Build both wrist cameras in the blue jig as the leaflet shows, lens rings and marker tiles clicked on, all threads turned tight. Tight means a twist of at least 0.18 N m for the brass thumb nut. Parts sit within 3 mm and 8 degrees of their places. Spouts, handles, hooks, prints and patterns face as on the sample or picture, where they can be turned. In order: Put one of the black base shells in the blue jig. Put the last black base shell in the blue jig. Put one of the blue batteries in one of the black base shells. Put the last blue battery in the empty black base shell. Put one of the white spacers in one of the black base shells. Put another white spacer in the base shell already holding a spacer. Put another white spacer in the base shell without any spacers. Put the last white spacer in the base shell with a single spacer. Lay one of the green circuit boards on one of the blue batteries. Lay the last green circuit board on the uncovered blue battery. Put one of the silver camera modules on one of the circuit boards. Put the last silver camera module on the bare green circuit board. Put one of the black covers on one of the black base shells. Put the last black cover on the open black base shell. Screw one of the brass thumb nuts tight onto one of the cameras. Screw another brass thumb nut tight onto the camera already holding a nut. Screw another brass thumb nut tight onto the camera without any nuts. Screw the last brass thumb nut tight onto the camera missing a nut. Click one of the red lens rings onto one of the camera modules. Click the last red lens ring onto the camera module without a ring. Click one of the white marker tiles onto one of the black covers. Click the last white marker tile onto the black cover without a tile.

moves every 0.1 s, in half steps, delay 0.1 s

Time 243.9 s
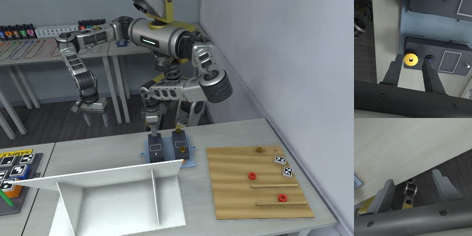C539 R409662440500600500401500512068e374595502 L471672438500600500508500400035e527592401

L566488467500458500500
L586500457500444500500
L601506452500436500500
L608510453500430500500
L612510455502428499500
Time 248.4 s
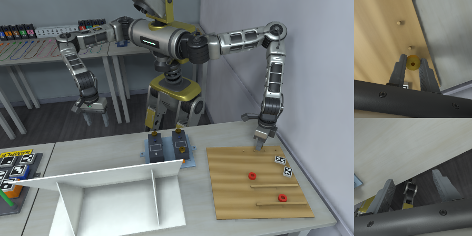C539 R409662440500600500401500512068e374596502 L583682424500600500554500584023e592582479

L420478488500432500500e502502486
L404486487501420502500e503512470
L398488488501414502500e504522462
L398488488500412500500e503526452
L397488487500410500500e498532438
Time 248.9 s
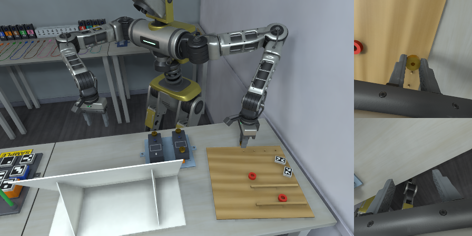C539 R409662440500600500401500512068e374596502 L561676421500600500494500600023e592584474

L397488487500410500500e493536428
L397488487501410502500e490532422
L397488487499410503500e481530413
L398488488500410500500e470528401
L398488488500410500500
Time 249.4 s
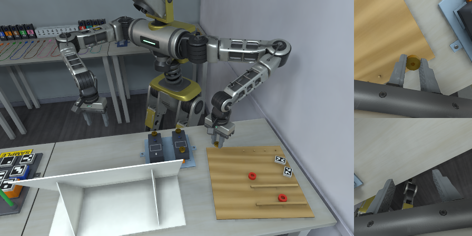C539 R409662440500600500401500512068e374595502 L533673417500600500423500563023e590592454

L397488487500410500500
L397488487501410502500
L397488487501410502500
L396486489498410501500
L396486489498410501500e409498416
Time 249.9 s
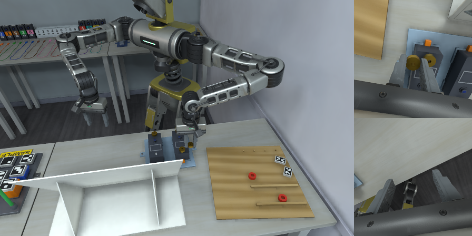C539 R409662440500600500401500512068e374596502 L506670414501600501401501486023e574596426

L398488488501412502500e406494428
L405492489501418502500e408492441
L416496488500426500500
L433508491498442501500
L453518495499458503500
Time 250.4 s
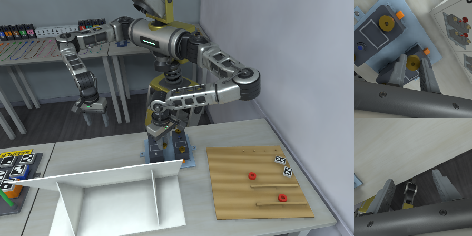C539 R409662440500600500401500512068e374596502 L480667411501600500439501421023e549595408

L476524496501476502500
L491522500500490500500
hold
L500504500
L502500499
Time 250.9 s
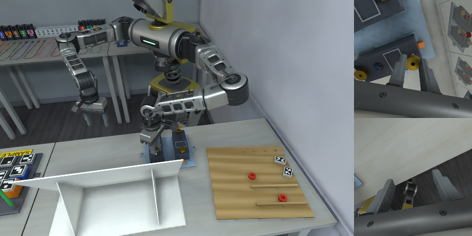C539 R409662440500600500401500512068e374596502 L473672410500600500456500410023e542597405

hold
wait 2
L500502500500498500500
L501506502500496500500
L501510502500496500500
L500510500
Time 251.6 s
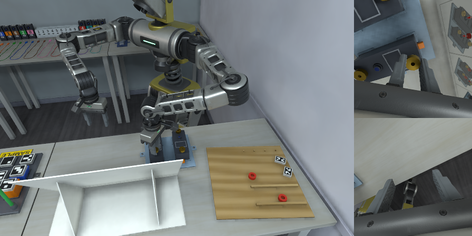C539 R409662440500600500401500512068e374596502 L473673410500600500458500409023e542597405

L500510500
L500510500
L500510500
L500510500500506500500
L500506500500530500500
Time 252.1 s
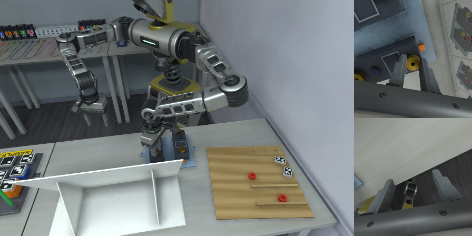C539 R409662440500600500401500512068e374596502 L473676410500600500458500409023e542598405

L500502500500560500500
L500502500500590500500e495492498
L500502500500608500500
L498502501500616500500
L498502501500618500500
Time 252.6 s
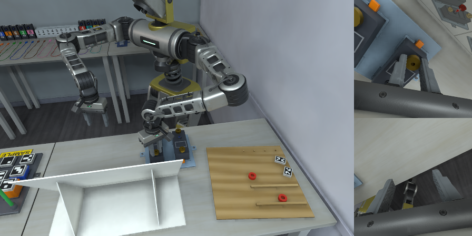C539 R409662440500600500401500512068e374596502 L473676410500600500413500450023e541598404

L498502501500618500500e495494498
L500502500498618501500
L500502500498618501500
L500502500500618500500e495490498
L500502500500618500500
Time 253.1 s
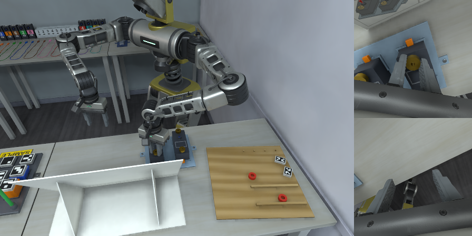C539 R409662440500600500401500512068e374596502 L473676410500600500416500554023e541597404

L500502500500618500500
L500502500500616500500
L500502500500616500500e496492497
L500502500500618500500
L500502500500618500500
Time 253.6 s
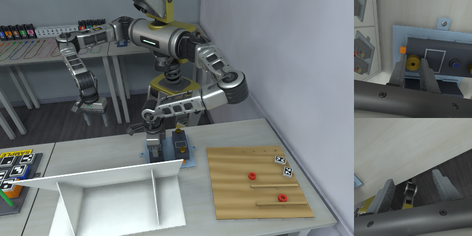C539 R409662440500600500401500512068e374596502 L473676410500600500508500600023e540595404

L500502500500616500500
Re500502500 L500502500500616500500e497492499
L500502500500616500500
L500502500500618500500
L500502500500618500500e496494500
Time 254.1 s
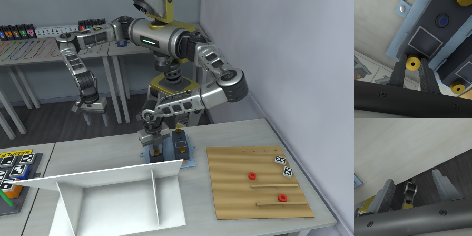C539 R409662440500600500401500512068e374596502 L473676410500600500592500539023e539593404

L500502500500616500500
L500502500500616500500
L499502498500618500500e493494499
L499502498500618500500
L499502498500614500500
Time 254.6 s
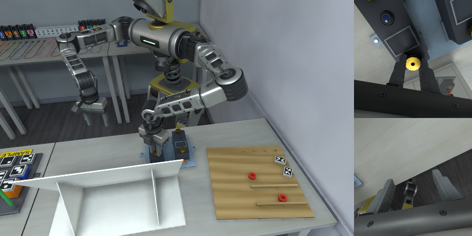C539 R409662440500600500401500512068e374596502 L473676410500600500577500436023e538592404

L499502498500600500500
L500502500500580500500e497492499
L500502500500546500500
hold
hold
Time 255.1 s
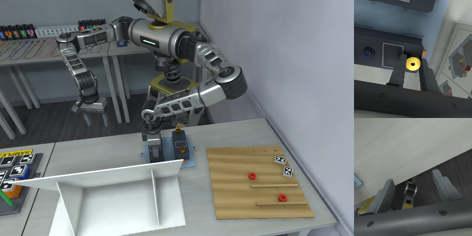C539 R409662440500600500401500512068e374596502 L473676410500600500508500400023e538590404

hold
L499502498500500500510
L499502498500500500509
L498502501500498500500
hold
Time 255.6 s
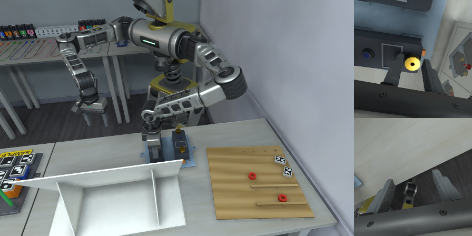C539 R409662440500600500401500512068e374596502 L473677410500600500507500400032e538590404

L500498500500484500500
L500498500500460500500
L500498500500430500500
L500498500500402500500
L500500500500386500500e503504501
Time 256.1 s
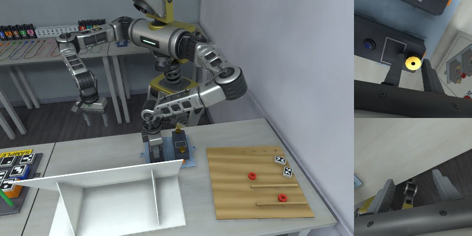C539 R409662440500600500401500512068e374596502 L473676410500600500536500407032e538591404

L500500500500382500500
L500498500500382500500
L502498499500380500500e503502501
L500500500500380500500
L500502500500382500500
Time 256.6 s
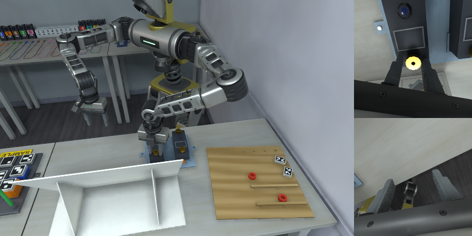C539 R409662440500600500401500512068e374596502 L473676410500600500599500488032e539592404

L500502500500382500500e498506501
L500500500500382500500
L500498500500382500500
L500500500500380500500e500506500
L500500500500380500500
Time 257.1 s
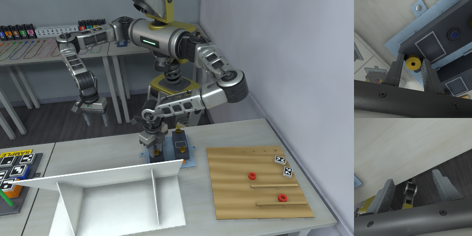C539 R409662440500600500401500512068e374596502 L473676410500600500556500583032e540594404

L500500500500382500500
L500500500502382499500e497502499
L500500500500382500500
L500500500500380500500
L501500502501380502500
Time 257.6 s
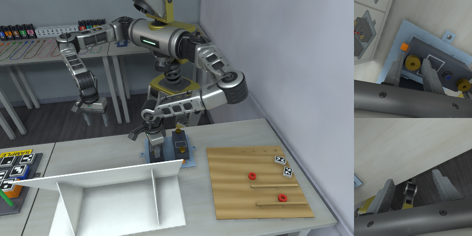C539 R409662440500600500401500512068e374596502 L473676410500600500452500587032e540595404

L500500500500382500500e504502500
L500500500500382500500
L499500498500382500500
L502500499500382500500e503504501
L500500500500390500500
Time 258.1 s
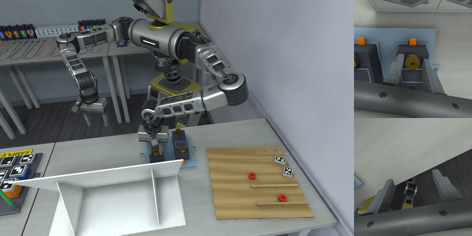C539 R409662440500600500401500512068e374596502 L473676410500600500400500496032e541597404

L498500501500404500500
L500500500500428500500
L500500500500452500500e500500500
L500500500500474500479
L500500500500490500500
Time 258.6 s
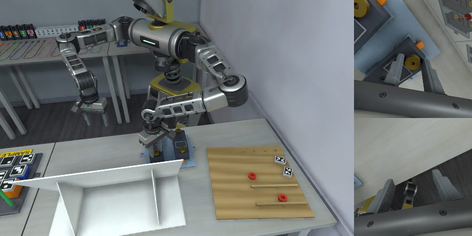C539 R409662440500600500401500512068e374596502 L473676410500600500432501427032e541598405

hold
hold
hold
hold
hold
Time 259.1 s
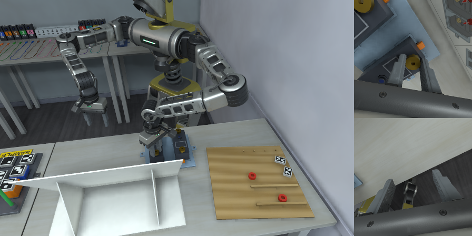C539 R409662440500600500401500512068e374596502 L473676410500600500435501424023e541598405

hold
L500500500500514500500
L500500500500540500500
L500500500500568500500
L500500500500594500500e495492498
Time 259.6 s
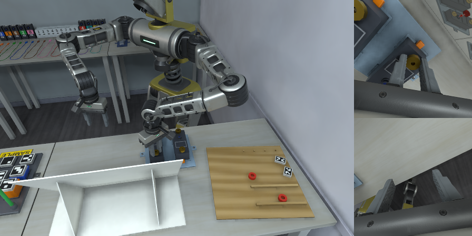C539 R409662440500600500401500512068e374596502 L473676410500600500421500439023e541598405

L500500500500608500500
L500500500500612500500
L500502500500612500500e497496499
L500502500500612500500
L500502500500612500500
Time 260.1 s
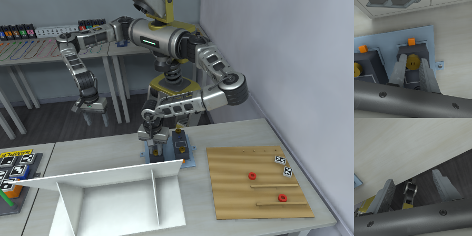C539 R409662440500600500401500512068e374596502 L473676410500600500406500533023e541596404

L500502500500612500500e495492498
L500502500500612500500
L500502500500612500500
L500502500500612500500
L500502500500612500500e496492497
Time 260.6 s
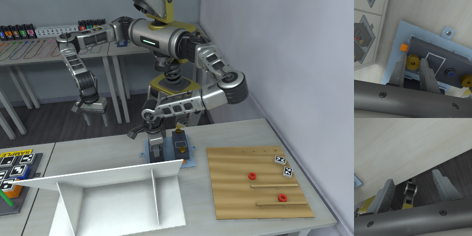C539 R409662440500600500401500512068e374596502 L473676410500600500481500598023e540595404

L500502500500610500500
L500502500500612500500
L500502500500612500500
Re498500501 L500502500500612500500e495492498
L500502500500612500500
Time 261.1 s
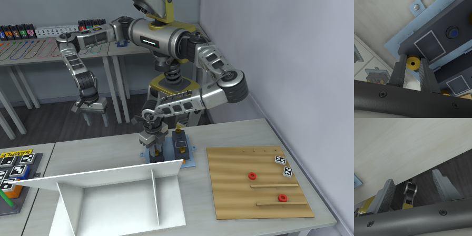C539 R409662440500600500401500512068e374596502 L473676410500600500575500566023e540594404

L500502500500612500500
L500502500500612500500
L500502500500612500500e493494499
L500502500500612500500
L500502500500612500500
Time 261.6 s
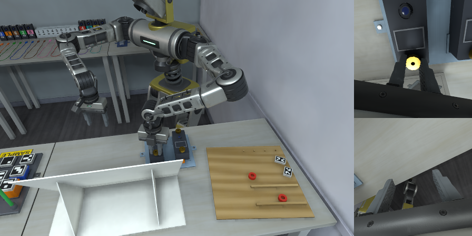C539 R409662440500600500401500512068e374596502 L473676410500600500595500469023e539592404

L500502500500612500500e493492499
L500502500500612500500
L500502500500604500500
L500502500500590500500
L500502500500562500500
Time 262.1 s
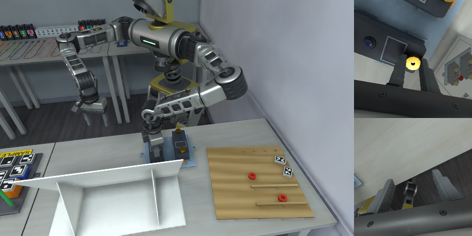C539 R409662440500600500401500512068e374596502 L473676410500600500526500403023e538591404

L500502500500528500500
hold
hold
L500502500500500500510
L500502500500500500509
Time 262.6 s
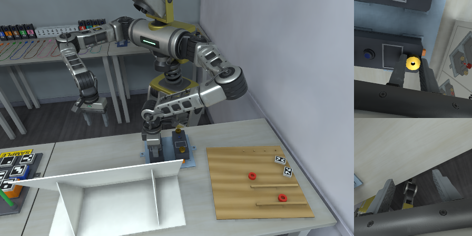C539 R409662440500600500401500512068e374596502 L473676410500600500505500400024e538591404

hold
hold
L500500500500494500500
L500500500500472500500
L500500500500444500500e500498500
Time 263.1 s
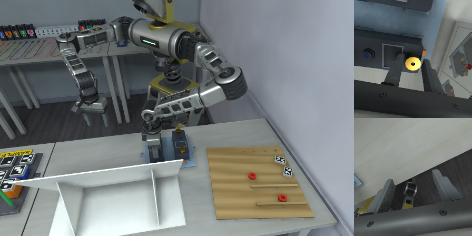C539 R409662440500600500401500512068e374596502 L473677410500600500509500400032e538591404

L500500500500416500500
L498498501500394500500
L500498500500384500500e503504501
L500498500500382500500
L500500500500380500500
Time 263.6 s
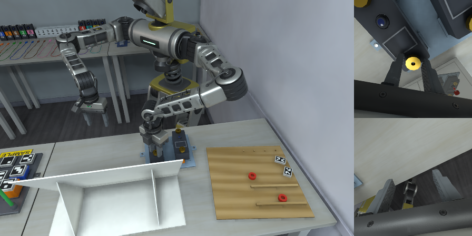C539 R409662440500600500401500512068e374596502 L473676410500600500583500444032e539592404

L500500500500380500500e500500500
L500500500500382500500
L499500498500382500500
L500502500500382500500
L500500500500382500500e502506499
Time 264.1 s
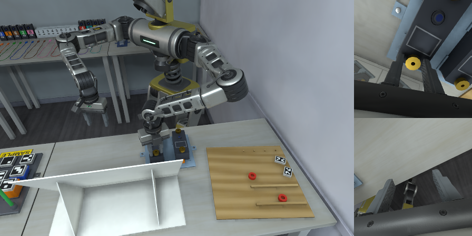C539 R409662440500600500401500512068e374596502 L473676410500600500587500549032e539593404

L500500500500380500500
L500500500500380500500
L500500500500382500500e499502498
L500500500500382500500
L500500500500382500500
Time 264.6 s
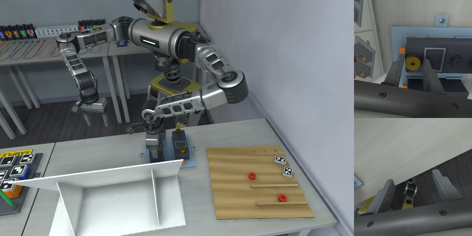C539 R409662440500600500401500512068e374596502 L473676410500600500496500600032e540595404

L500500500502380499500e504504500
L500500500500380500500
L500500500500382500500
L500500500501382502500e503502501
L499500498500382500500
